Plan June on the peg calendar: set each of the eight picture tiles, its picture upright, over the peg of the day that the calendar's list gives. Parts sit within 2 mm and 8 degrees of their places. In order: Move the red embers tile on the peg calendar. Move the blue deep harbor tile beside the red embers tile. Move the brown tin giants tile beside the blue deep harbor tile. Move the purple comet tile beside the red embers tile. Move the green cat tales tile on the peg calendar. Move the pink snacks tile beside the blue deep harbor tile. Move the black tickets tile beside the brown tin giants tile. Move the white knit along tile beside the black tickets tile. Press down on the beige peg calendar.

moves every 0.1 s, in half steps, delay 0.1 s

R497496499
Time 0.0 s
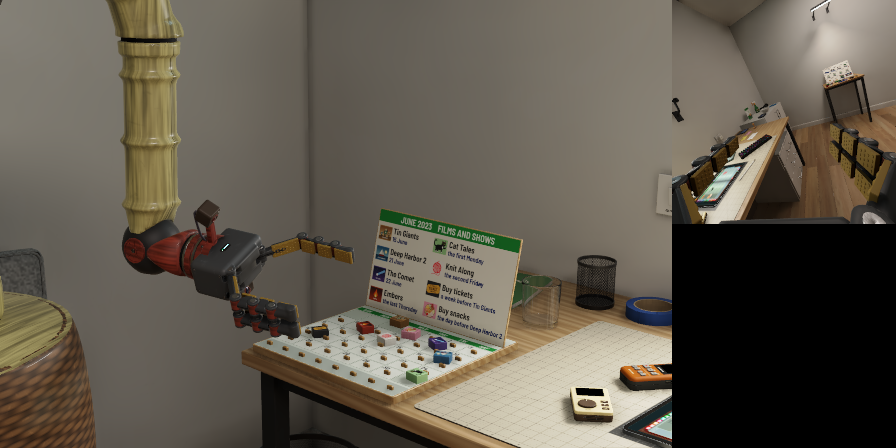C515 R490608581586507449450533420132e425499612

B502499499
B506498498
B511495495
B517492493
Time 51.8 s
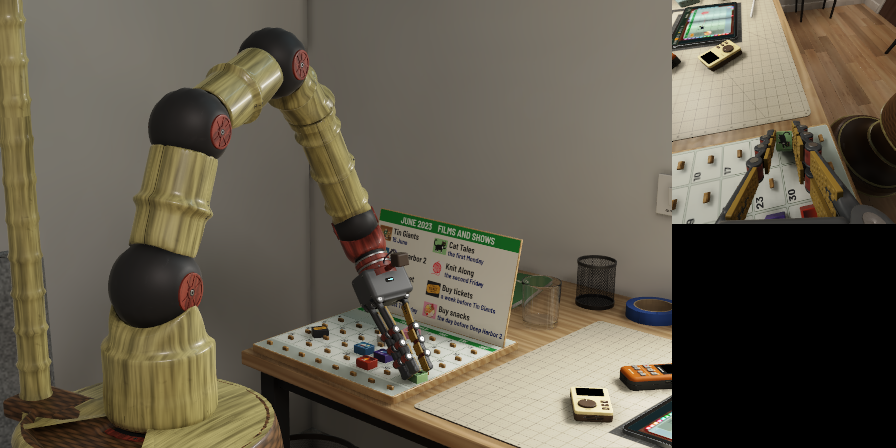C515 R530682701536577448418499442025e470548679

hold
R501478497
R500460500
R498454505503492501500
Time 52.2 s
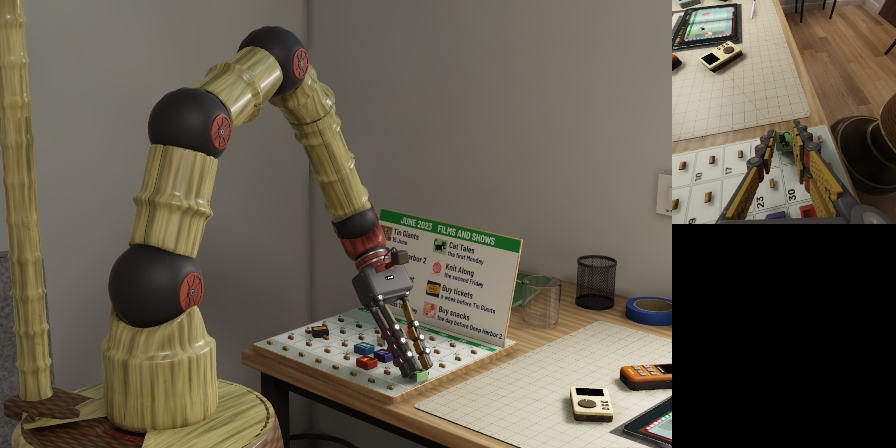C515 R531680701536577448418499442024e470547678

R495464509500482500500
R491476515500472500500
R490484522500464500500
R489490525500460500500
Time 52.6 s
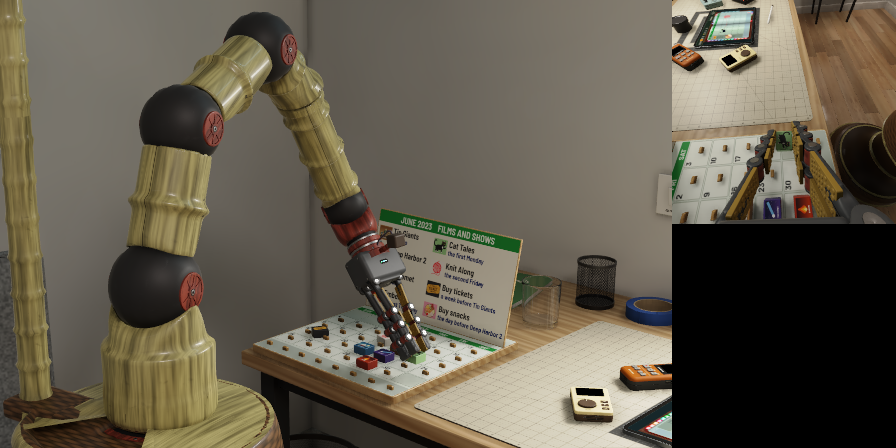C515 R529674704543578454427499431024e466542675

R489492525501460502500
R489494523501460502500
R491496524503460501500
R491498524503460501500
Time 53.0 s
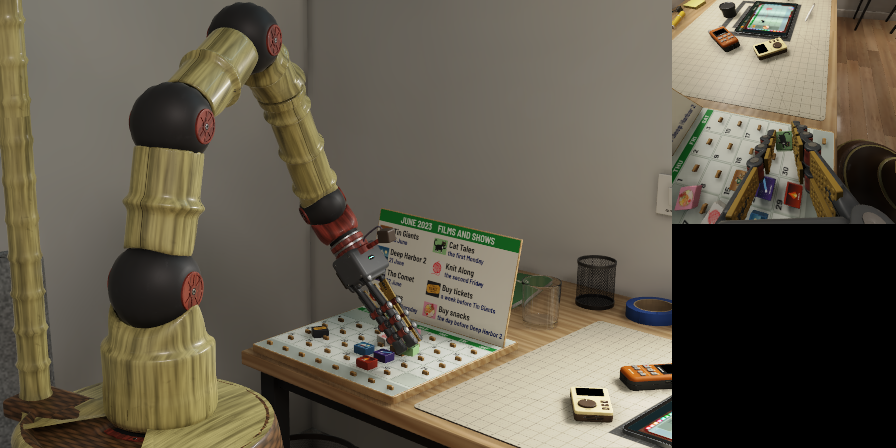C515 R527673709554578468450499413024e460538672

R489496525503462501500
R489496523501462502500
R491496524501460502500
R493496523501460502500
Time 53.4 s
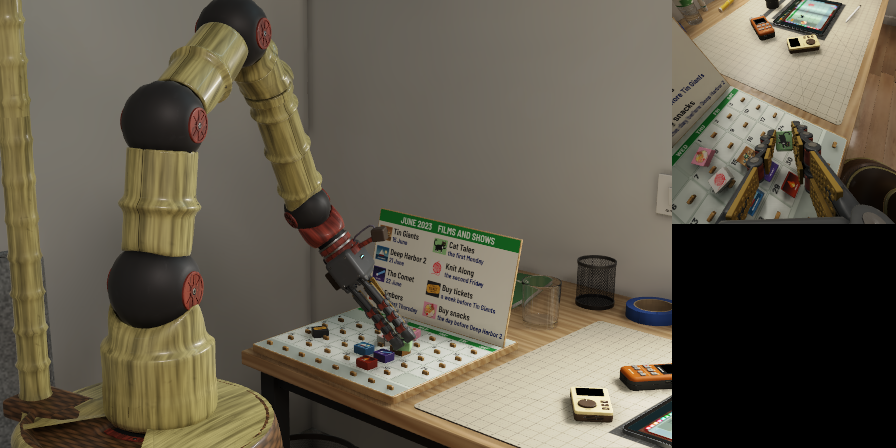C515 R525673715560579485476499403024e456535668

R491498524501460502500
R491498524502460504500
R491496524502460504500
R492496521501460502500
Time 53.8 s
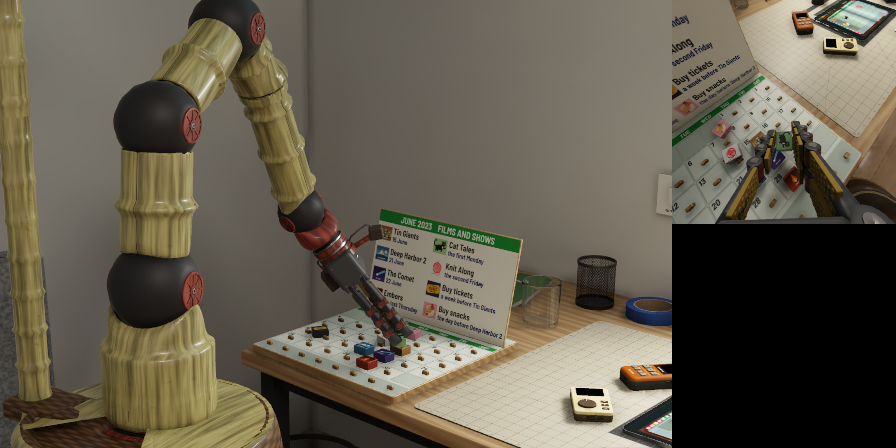C515 R523673720560580502505499400024e454533663

R491496524501460502500
R491496524501460502500
R491496524501462502500
R491498524501460502500
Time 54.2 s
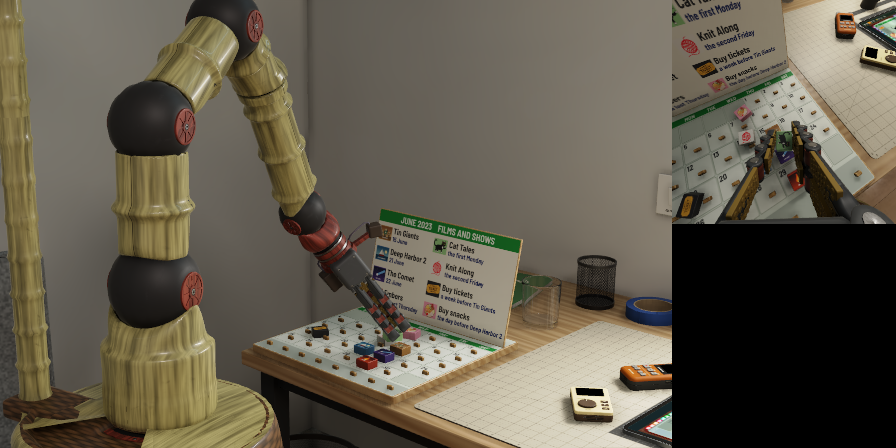C515 R521673726556580519533499406024e454532658

R492496526501460502500
R492496526501460502500
R494496525500460500500
R491498524500460500500
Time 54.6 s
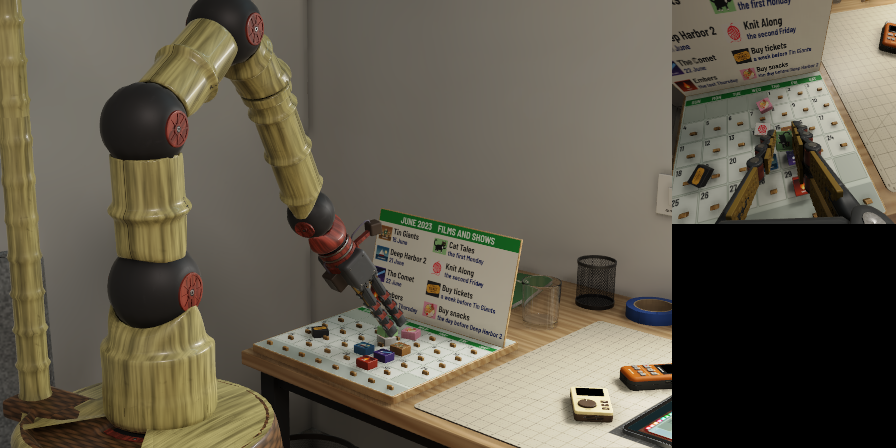C515 R519673731548581534558500418024e454532654

R491496524500460500500
R491494524501460502500
R494494525501460502500
R494496525503460501500
